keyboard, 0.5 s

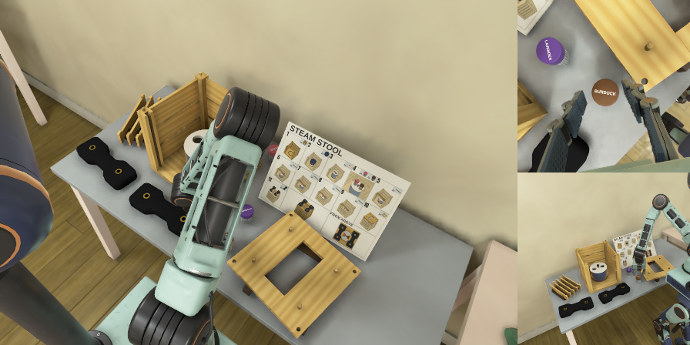R -44 1015 581, 32 94 13, 36 0 -93, 60. Base. Camera 1116, 5 78 63, 100 -6 0

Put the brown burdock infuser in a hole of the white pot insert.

> d1 f30
